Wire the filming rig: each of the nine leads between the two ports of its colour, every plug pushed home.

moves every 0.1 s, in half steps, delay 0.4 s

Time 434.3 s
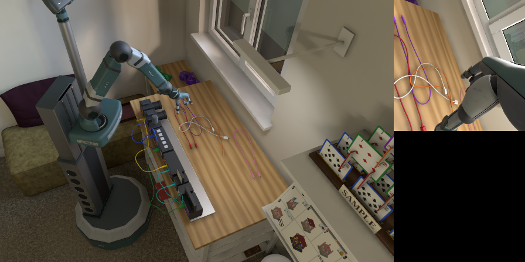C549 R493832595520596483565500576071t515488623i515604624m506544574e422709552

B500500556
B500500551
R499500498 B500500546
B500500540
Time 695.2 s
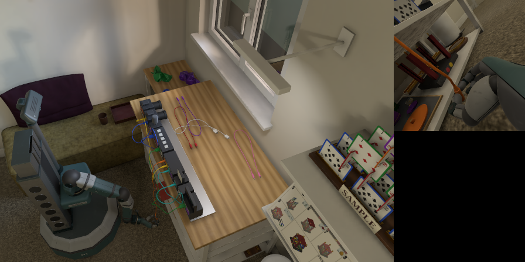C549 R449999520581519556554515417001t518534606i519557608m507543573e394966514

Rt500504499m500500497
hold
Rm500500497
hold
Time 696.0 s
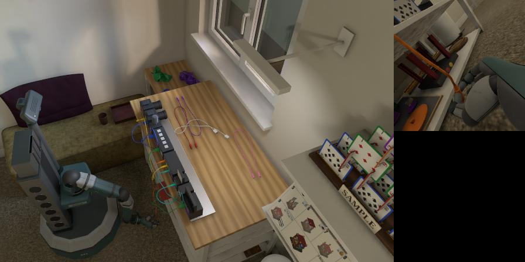C549 R449999520581519556554515417000t518535606i518556608m507543566e394966514

Rt501513494m500501499
Ri502488493
Rt502511494
Ri498488492
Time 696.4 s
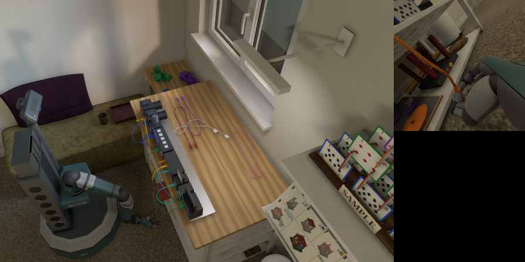C549 R449999520581519556554515417000t518536605i519556608m507544564e394966514

hold
hold
hold
hold
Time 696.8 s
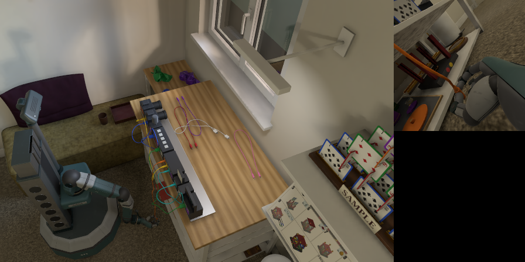C549 R449999520581519556554515417000t516537605i521556608m507545563e394966514

Rt504511495
hold
hold
hold
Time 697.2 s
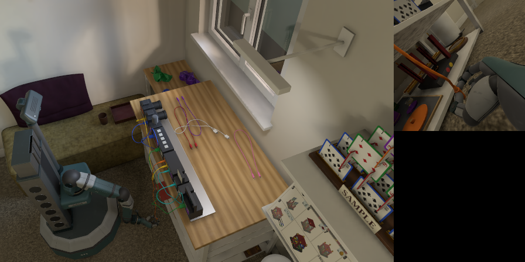C549 R449999520581519556554515417000t516537605i521556608m507545563e394966514

hold
hold
hold
hold
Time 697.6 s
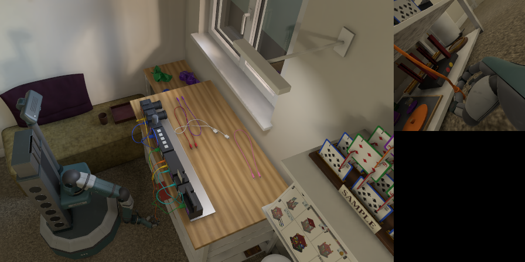C549 R449999520581519556554515417000t517537605i521556608m507545563e394966514

hold
hold
hold
hold
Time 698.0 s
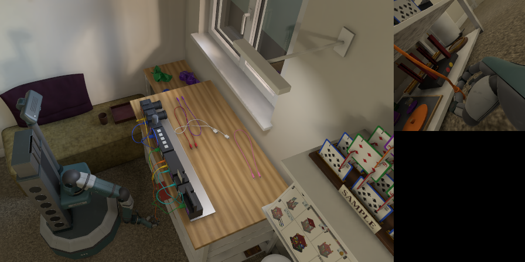C549 R449999520581519556554515417000t517537605i521556608m507545563e394966514

Rt504508496i500489493
Rt501503499i499496498
Rt500499500i501501500
Rt499497500i502503500
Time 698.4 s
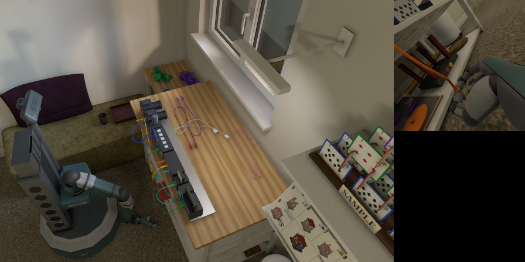C549 R449999520581519556554515417000t517537605i521556608m507545563e394966514

Rt499496500i501504500
hold
Rt500499500i500503500m500500501
Ri498502499m500499505
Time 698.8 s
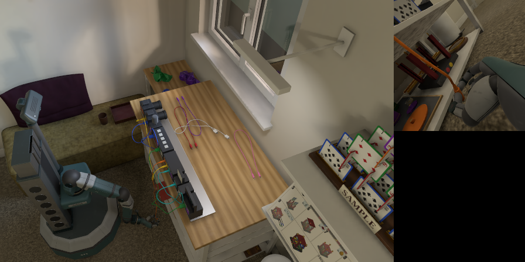C549 R449999520581519556554515417001t518535606i521557609m507545563e394966514

Rm500500506
Rm500500506
Ri499500500m500500506
R500502500t501500501i499500500
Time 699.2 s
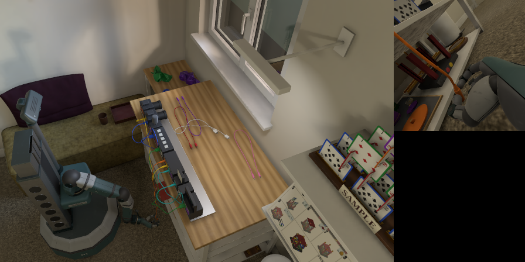C549 R449999520581519556554515417006t517532606i521561609m507545563e394966514

Rm500499504
R498502501
hold
R500500500
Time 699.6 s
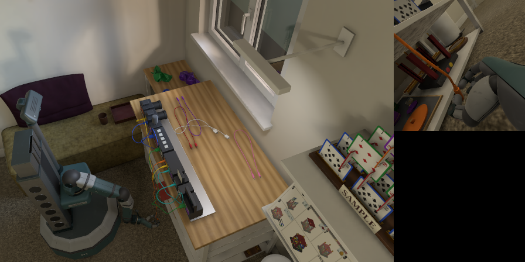C549 R449999520581519556554515417006t517532606i519562608m507544571e394966514

hold
hold
hold
hold
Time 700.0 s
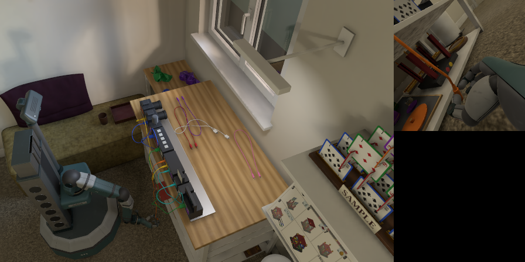C549 R448999520581519556554515417005t518532607i518562608m507543574e394966514

hold
hold
hold
hold
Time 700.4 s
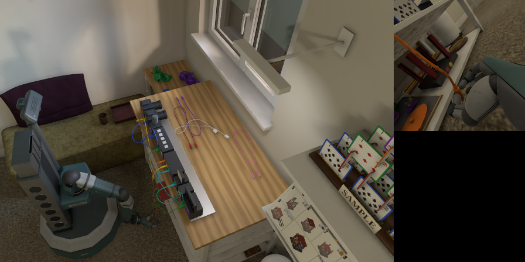C549 R448999520581519556554515417005t518532607i518562608m507543574e394966514

Rt499505500i500495500
hold
Rt500504500
Rt500498500i500499500
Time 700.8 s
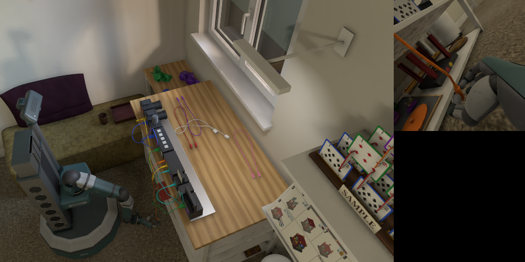C549 R448999520581519556554515417005t518532607i518562608m507543574e394966514

Rt501499498i501498498m500500499
Rt501502497i501496497m500500497
hold
Rt500504499i500497499m500500497
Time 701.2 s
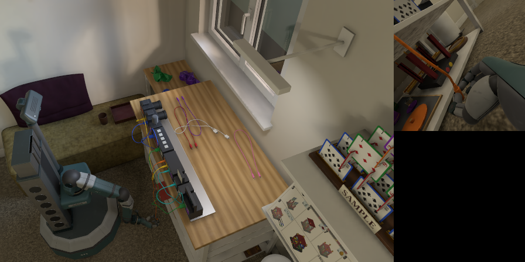C549 R448999520581519556554515417000t517536607i518559608m507543574e394966514

Rm500500497
Rm500500497
Ri501496499m500500497
Rm500500497
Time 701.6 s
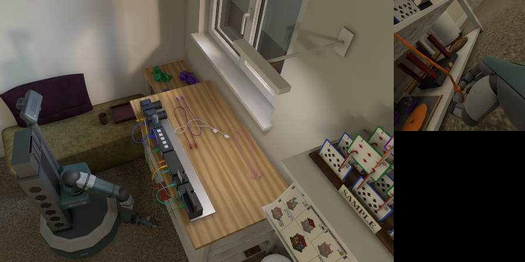C549 R448999520581519556554515417000t518535605i519557607m507543572e394966514

hold
Rt500504499m500500497
hold
hold
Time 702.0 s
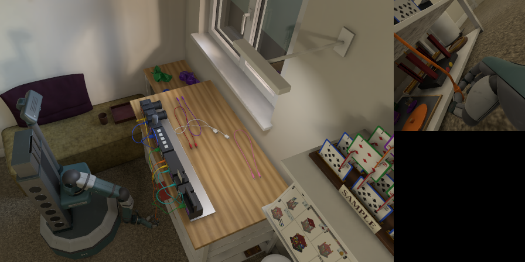C549 R448999520581519556554515417000t518536606i519557608m507544568e394966514

Rm500501498
Rt501507497i501492496m500501499
Rt502511494i502489493
Rt502512493i502488492
Ri502487492
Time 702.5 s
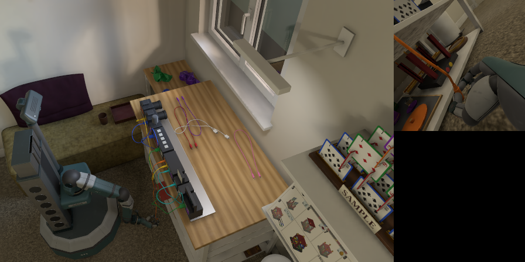C549 R448999520581519556554515417000t517536606i519557608m507544565e394966514

Rm500501499
hold
Rt502511495
hold
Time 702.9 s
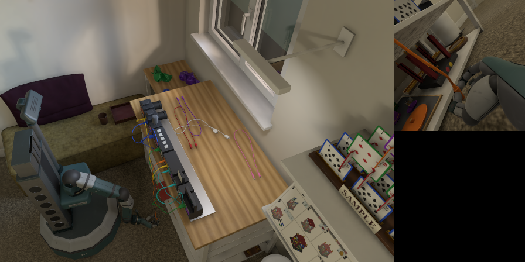C549 R448999520581519556554515417000t518537605i522556608m507545564e394966514

hold
hold
hold
hold
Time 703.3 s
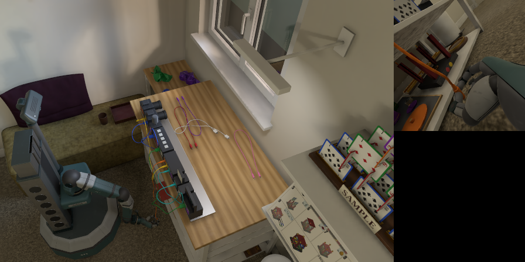C549 R448999520581519556554515417000t517537605i521556608m507545563e394966514

hold
hold
hold
R500492500t503512494i500487491
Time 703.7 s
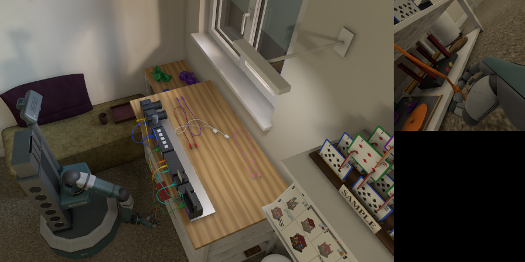C549 R448999520581519556554515417000t517537606i521556608m507545563e394966514

R498484501t504513493i501486490
R498474501498500501500
R497466500495500507500
R497462497490498519500
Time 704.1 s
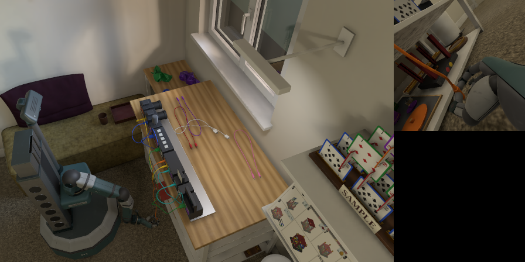C549 R448999520581519556554515417000t517537606i521556608m507545563e394966514

R495464497485496532500
R486462496482492540500
R481460493480490547500
R472450490480488550500
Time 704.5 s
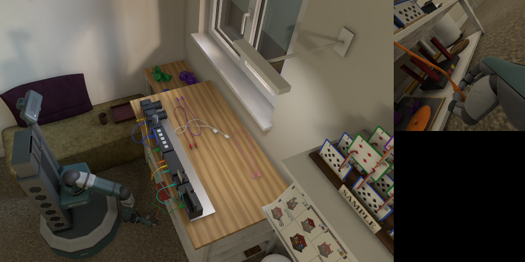C549 R448999519580524556554515417000t520537606i519556607m507545563e397960514

R463440488481488548500
R457434487484486546500
R456432486486486544500
R451430484487486543500
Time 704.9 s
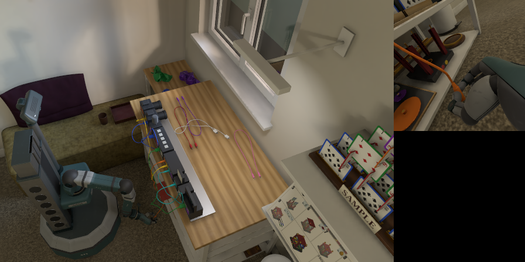C549 R444999518564554554553520417000t520537606i519556607m507545563e403937512

R450428483489484542500
R450432483492484539500
R453436483494486535500t500514493i503487491
R465452488497490527500
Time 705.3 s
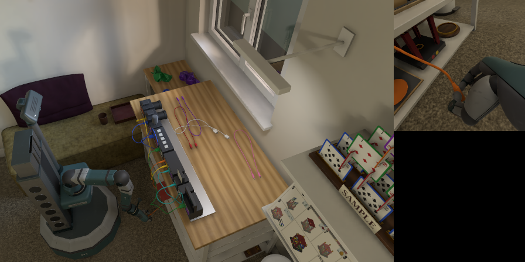C549 R435999515541575552553527419000t520537606i519556607m507545563e402908509

R479468492497492518500
R490484495
R497494497500498503500
hold
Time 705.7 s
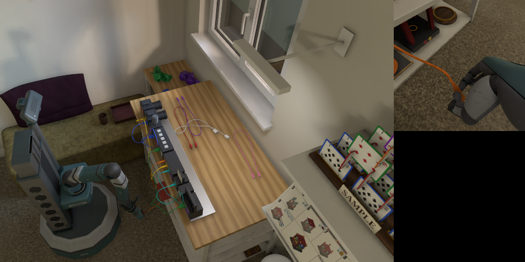C549 R422999511510586550552538423000t520537606i519556607m507545563e392884506

hold
hold
R501496502
R500490500
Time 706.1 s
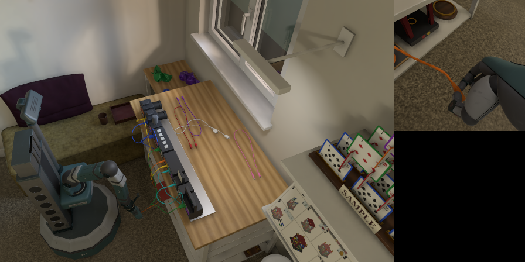C549 R419999510504587549552541425000t519537606i519556607m507545563e389879506

R500484500e497484500
R500478500e502478499
R500472500e503472500
R500466500e502466499
R500460500e500460500
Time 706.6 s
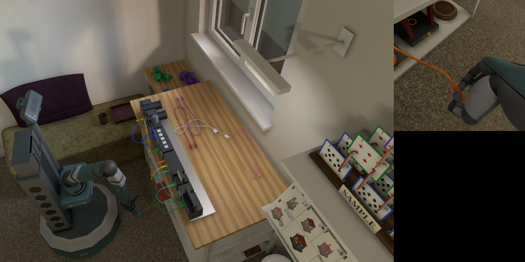C549 R419999510504587549552540425000t519537606i519556607m507545563e388878506

R500454500e497454500
R500448500e493450501
R500452500e496452501
R500456500e498456501
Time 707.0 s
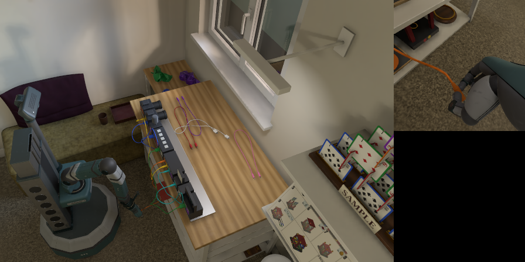C549 R419999510504587549552541425000t519537606i519556607m507545563e388872506

R500460500e500460500
R500460500e500460500
R500462500t500513493i503486491e503462500
R500458500e500458500
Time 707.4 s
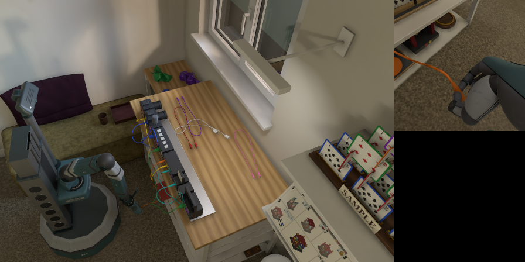C549 R419999510504587549552540425000t519537606i519556607m507545563e387861506

R500460500e500458500
R498458501e498458501
R500460500e500460500
R500460500e500460500
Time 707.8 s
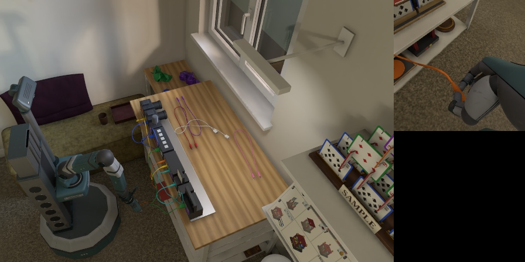C549 R420995510504587549552541425000t519537606i519556607m507545563e387852506

R500462500e500462500
R500462500e500460500
R500462500e500462500
R500464500e503464500
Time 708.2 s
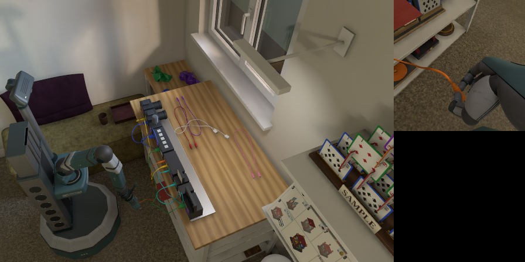C549 R419987510504587549552540425000t519537606i519556608m507545563e387843506

R500460500e500460500
R500458500e498458501
R500458500e498458501
R500460500e500460500
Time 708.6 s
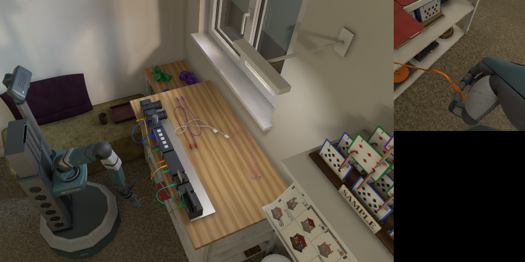C549 R419978510504587549552541425000t519537606i519556608m507545563e387835506

R500460500e501460502
R500462500e503460500
R500460500e500458500
R500458500e498458501
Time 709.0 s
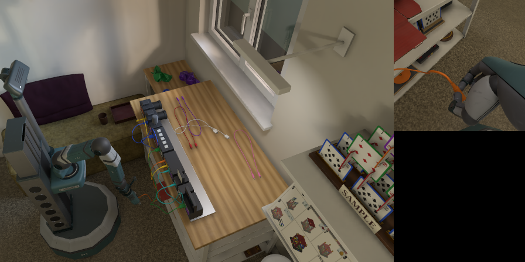C549 R419969510504587549552541425000t519537606i519556608m507545563e387826506

R498460501e500460500
R500462500e503462500
R500460500e501460502
R500458500e498458501
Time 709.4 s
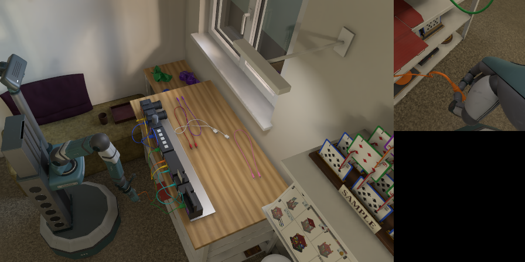C549 R420960510504587549552540425000t519537606i519556608m507545563e387818506

R500460500e500460500
R500462500e501460502
R500460500e500460500
R500458500e498458501
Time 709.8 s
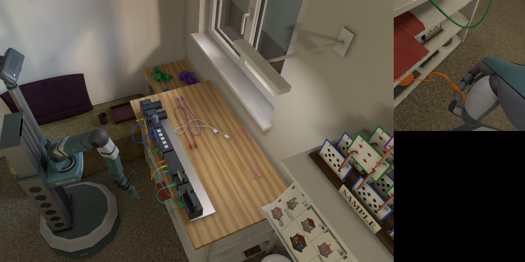C549 R419953510504587549552541425000t519537606i519556608m507545563e387809506

R500460500t500513494i503485490e500460500
R500462500e501460502
R501460502e500460500
R501460502e500460500
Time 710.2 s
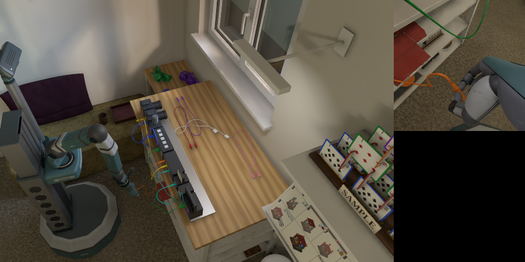C549 R419943510504587549552540425000t519537606i519556608m507545563e387800506

R500460500e500460500
R500462500e500460500
R500464500e502464499
R500468500e504466499
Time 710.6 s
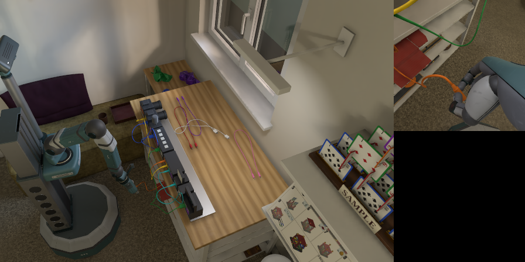C549 R420934510504587549552541425000t517537606i519556608m507545563e387791506

R500474500e507474499
R500482500e504480499
R500488500e500488500
hold
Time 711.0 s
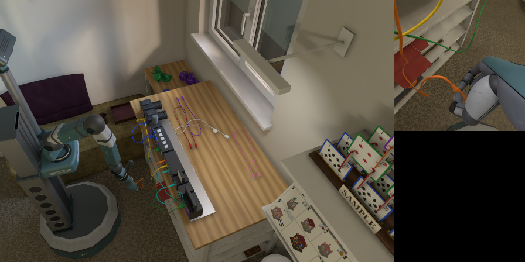C549 R420926510504587549552541425000t517537606i519556608m507545563e387783506

hold
hold
hold
hold
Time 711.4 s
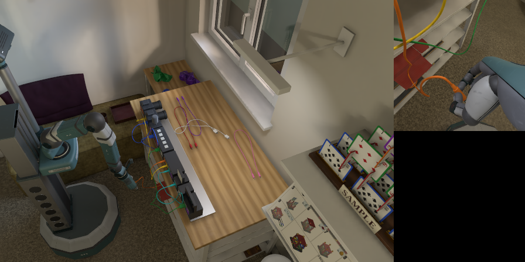C549 R419923510504587549552541425000t517537606i519556608m507545563e388779506

hold
hold
hold
hold
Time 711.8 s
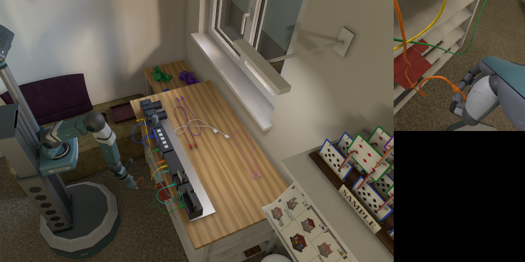C549 R419923510504587549552541425000t517537606i519556608m507545563e388779506

hold
hold
hold
hold
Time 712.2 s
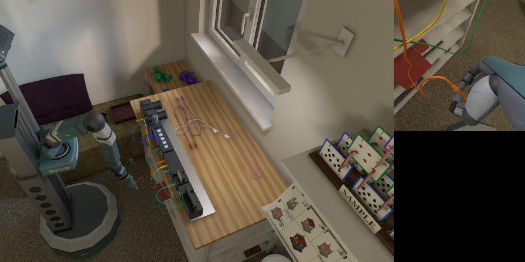C549 R419923510504587549552541425000t517537606i519556608m507545563e388779506

hold
Rt503515492i504483487
Rt504520488i505479483
hold
Rt503521487i505478482
Rt503521488
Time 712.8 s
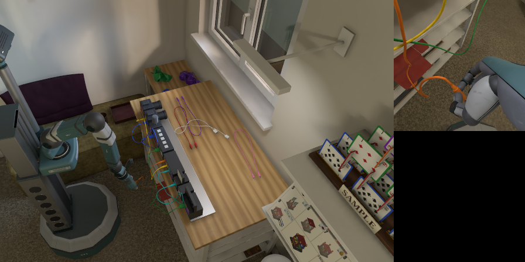C549 R419923510504587549552541425000t517537606i519556608m507545563e388779506

hold
hold
hold
hold
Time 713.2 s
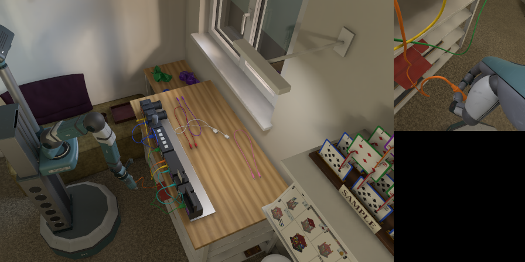C549 R419923510504587549552541425000t518537605i519556608m507545563e388779506

hold
hold
hold
hold
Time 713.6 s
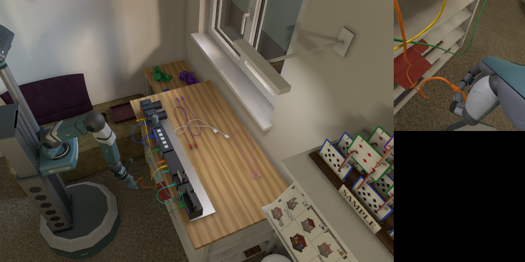C549 R420923510504587549552541425000t517537605i519556608m507545563e388779506

hold
hold
hold
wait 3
R500494500
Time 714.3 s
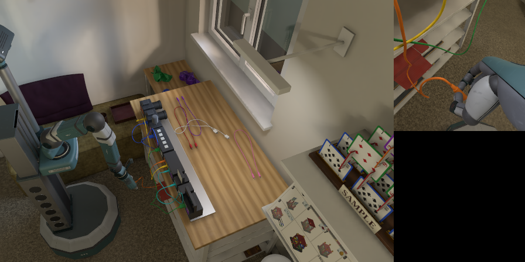C549 R419922510504587549552541425000t517537605i519556608m507545563e388779506

R500484500
R498470501500498503500
R497460500498494504500
R494448500495482507500
R492438499492470509500
R489430502491458514500
